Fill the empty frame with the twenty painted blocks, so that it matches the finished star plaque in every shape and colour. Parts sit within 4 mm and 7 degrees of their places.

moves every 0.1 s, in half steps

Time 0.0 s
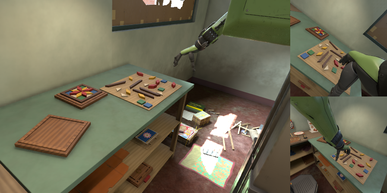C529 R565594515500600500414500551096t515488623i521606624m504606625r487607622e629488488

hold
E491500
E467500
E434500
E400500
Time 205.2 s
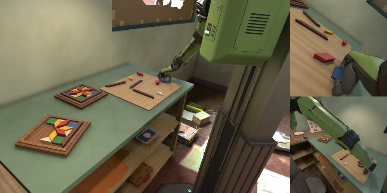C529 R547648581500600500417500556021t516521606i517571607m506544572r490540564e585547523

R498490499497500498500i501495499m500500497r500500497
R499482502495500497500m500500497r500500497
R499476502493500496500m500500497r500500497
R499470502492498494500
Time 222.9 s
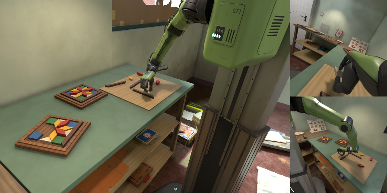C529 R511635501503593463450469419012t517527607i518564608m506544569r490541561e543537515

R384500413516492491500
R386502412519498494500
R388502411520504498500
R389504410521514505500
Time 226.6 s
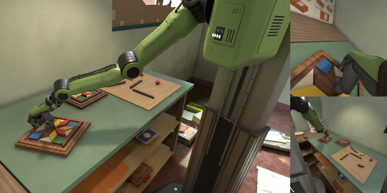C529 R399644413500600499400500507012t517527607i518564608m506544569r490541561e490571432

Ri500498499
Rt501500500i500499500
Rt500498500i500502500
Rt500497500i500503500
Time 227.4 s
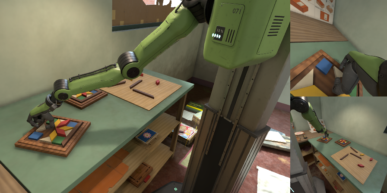C529 R399644413500600499400500507017t517524607i517569608m506543572r490540564e490571432

R500496500r500500502
R500490500
R500482500501500502500m500500501r500500501
R502476499
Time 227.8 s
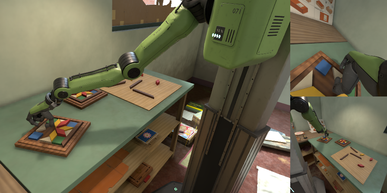C529 R399642413499600500400499507017t517525606i517570608m506544574r490540565e491571433

R503470514502508499500
R501466540502520495500
R503462572501534490500
R504462596501544490500
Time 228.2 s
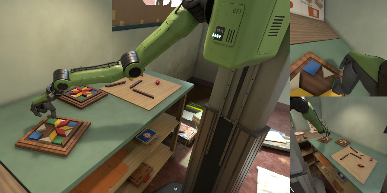C529 R399636421502600500402502519017t517525606i517570608m506544574r490540566e492572439

R507460613501554490500
R510458622503560489500
R513458628503566489500
R517458632504570491500
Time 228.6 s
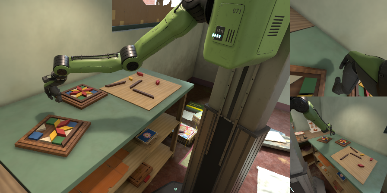C529 R402627448510599499422509562017t517525606i517570608m506544574r490540566e489568449

R521458634508572493500
R523458633509570495500
R526458632508570498500
R529458628509570500500
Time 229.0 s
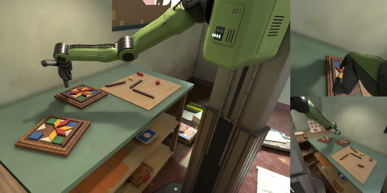C529 R405619472512599498457507590017t517525606i517570608m506544574r490540566e485560457

R532456629510570501500
R535456627508568502500
R538456623507564505500
R539458613508558507500
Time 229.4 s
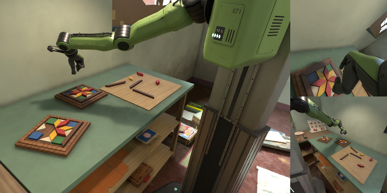C529 R412611498509600498504502600017t517525606i517570608m506544574r490540566e480550464

R538462598508550507500
R532470579507540508500
R522480552504526507500
R511490524502512504500
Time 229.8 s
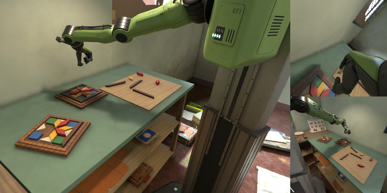C529 R418604515503600500534499594017t517525606i517570608m506544574r490540566e478542469

hold
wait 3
R502500499500500500500
hold
hold
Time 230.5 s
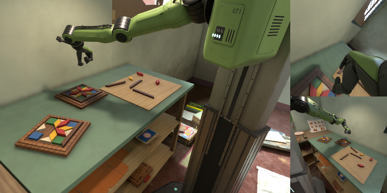C529 R418604515503600501534498594017t517525606i517570608m506544574r490540566e478542469

B500500496
B500500486
B500500470
R502500503 B500500453
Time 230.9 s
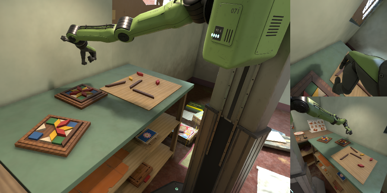C529 R422604521503600501537498593017t517525606i517570608m506544574r490540566e481542473

R503500505 B500500440
R503498505 B500500431
R502498503 B500500426
B500500423
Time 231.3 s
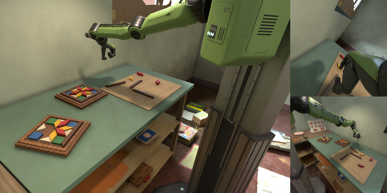C529 R450604554503600500556498583017t517525606i517570608m506544574r490540566e495542492

B500500426
B500500432
B500500442
B500500455
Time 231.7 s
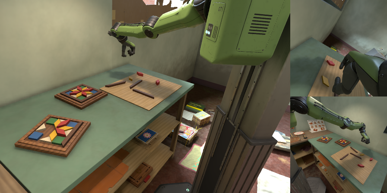C529 R480604577503600499571499571017t517525606i517570608m506544574r490540566e513542508

R498500496 B500500470
R496500495 B500500487
R495500494
R496498495
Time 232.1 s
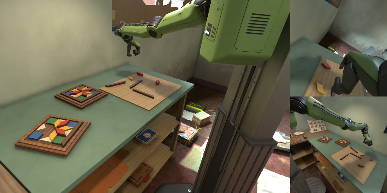C529 R486604581503600499573499568017t517525606i517570608m506544574r490540566e518542512

hold
hold
hold
R500502500
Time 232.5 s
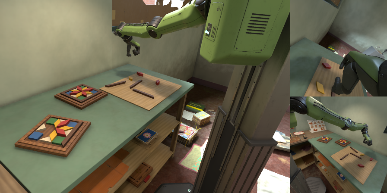C529 R485604580503600499573499568017t517525606i517570608m506544574r490540566e518542512

R498510499e500512500
R498524499e500526500
R500540500e500540500
R500550500e498546499
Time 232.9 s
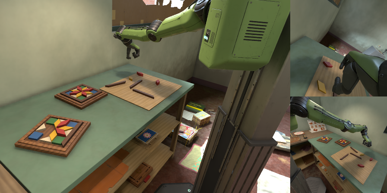C529 R485610580503600499573499568017t517525606i517570608m506544574r490540566e518547512

R500560500e499550497
R500556500e499548497
R500548500e500548500
R498544499e500546500
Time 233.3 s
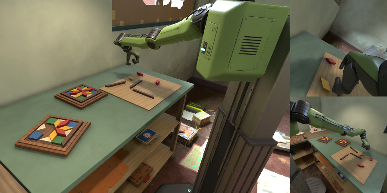C529 R485620580503600499573499568017t517525606i517570608m506544574r490540566e518557512

R500546500e500548500
R500548500e500548500
R500546500e500546500
R500548500e500546500
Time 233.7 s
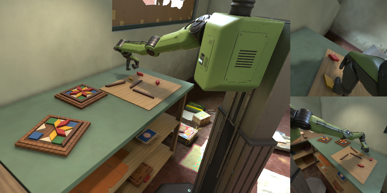C529 R485630580503600499573499568017t517525606i517570608m506544574r490540566e518567512

R500546500e500546500
R498540499e500544500
R498528499e501538503
R500514500e501522503
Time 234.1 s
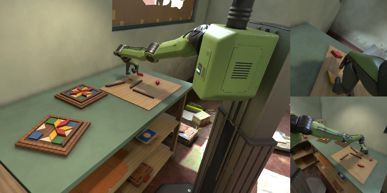C529 R485639580503600499573499568017t517525606i517570608m506544574r490540566e518576512

hold
hold
hold
hold
R495504497500498500500t500497500i500502499
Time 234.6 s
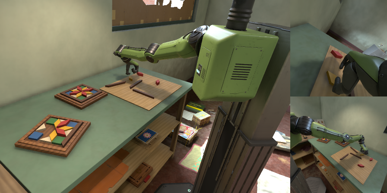C529 R485639580503600499573499568017t517525606i517570608m506544574r490540566e518577512

R492506494500496500500i500503499
R493510493t500497500
R495514494502496501500
R497522498
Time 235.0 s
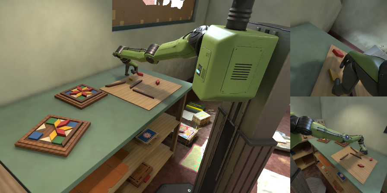C529 R484640579503600499572499570021t517522606i517572607m506544574r490540566e518578511

R498524499501498503500
R500522500
R500518500501500503500e498502496
R500514500
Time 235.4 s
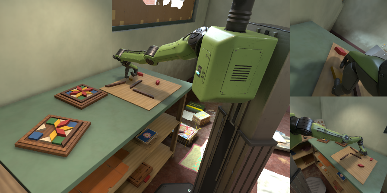C529 R484645579501600500571499571022t517521606i517572607m506544574r490540566e517580511

R500508500
hold
R500502500500500500500
hold
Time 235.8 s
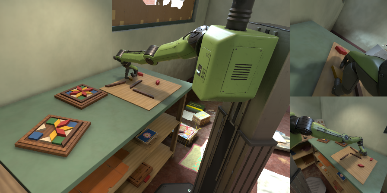C529 R484646579500600500571500571022t517521606i517572607m506544574r490540566e517579510

hold
hold
Rt500505500i500495500
hold
hold
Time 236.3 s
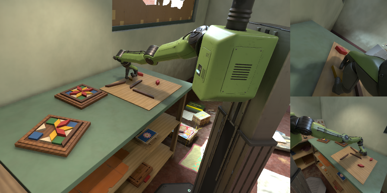C529 R484647579500600500571500571016t517525606i517568607m506544574r490540566e517579510

Ri500495500
Rt500501500
Rt501502500i501495500
Rt500499500i500499500
Rt500501499i500498499m500500499r500500499
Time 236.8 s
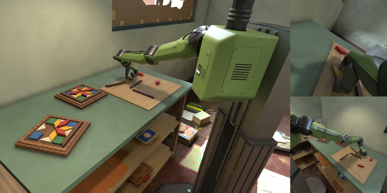C529 R484647579500600500571500571013t517526606i518565608m506544574r490540566e517579510

Rt500503498i500497498m500500497r500500497
Rt501504499i501496499
R500498500t500504499m500500497r500500497
R500494500t500503499m500500497r500500497
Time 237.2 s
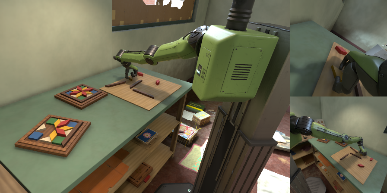C529 R484646579500600500571500571012t517527607i518565608m506544571r490540562e517579510

R500486500499500497500m500500497
R500480500m500500497r500500497
R500474500499500497500
R500470500499502497500m500500497r500501498
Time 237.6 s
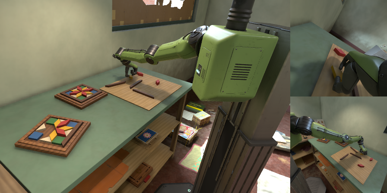C529 R484642579502600500571499571012t517527607i518565608m506544567r490540559e518579511

R488462489499498497500
R468454469501492496500
R449458446502480494500i501495497m500501499r500501499
R438470424502470494500
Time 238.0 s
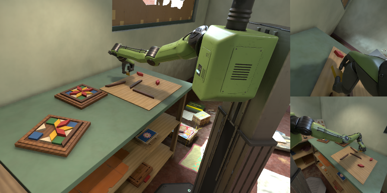C529 R478634574505600501566496575012t517527607i518565608m506544565r490541558e519581511

R434484409501462498500
R433496399502458501500
R437504394501456506500
R442508393500454507500
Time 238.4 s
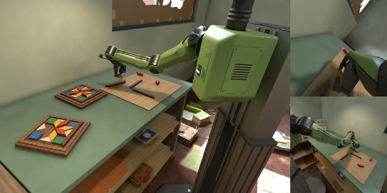C529 R464633551503600504539495592013t517527607i518565608m506545565r490542557e523591506

R450508403499458509500
R459510419498464511500
R471508444497476508500
R485504473498488503500
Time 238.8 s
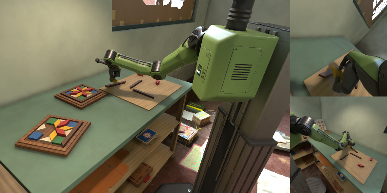C529 R457635537497600503519497598013t517527607i518565608m506545565r490542557e527598502

R493500493499496502500
hold
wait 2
R500500500
R499500502
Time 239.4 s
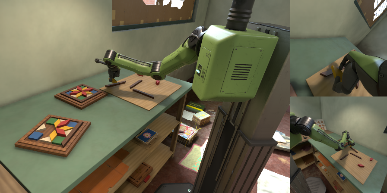C529 R456635537497600503517498599013t517527607i518565608m506545565r490542557e527598502

hold
R499500502
hold
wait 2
B500500506
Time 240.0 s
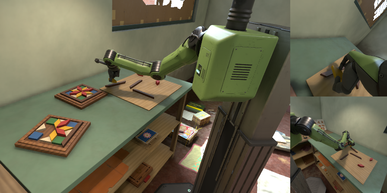C529 R456635537497600503517498599013t517527607i518565608m506545565r490542557e527598502

B500500516
B500500529
R500498497 B500500541
B500500551
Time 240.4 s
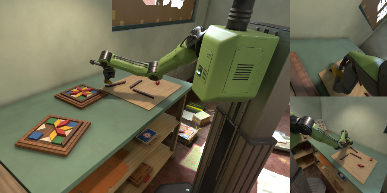C529 R447635527496600502510498599013t517527607i518565608m506545565r490542557e520598497

R500500497 B500500561
R500500497 B500500568
B500500575
B500500579
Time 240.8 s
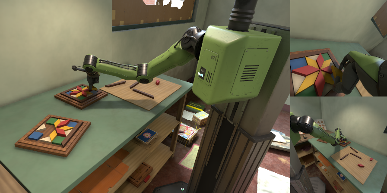C529 R427635499496600501491498600013t517527607i518565608m506545565r490542557e505598483

B500500583
B500500583
B500500582
R499500498 B500500580
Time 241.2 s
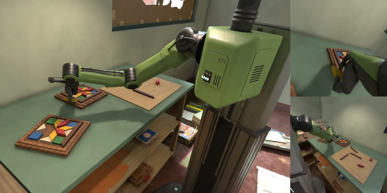C529 R412635464496600501471498596013t517527607i518565608m506545565r490542557e490598462

Ri500496499 B500500575
B500500569
B500500561
R501498502 B500500552
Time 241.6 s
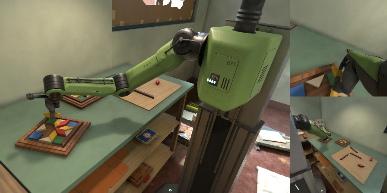C529 R404635423496600500450498586013t517527607i518566608m506545565r490542557e481598442

B500500542
B500500531
B500500519
R500500502
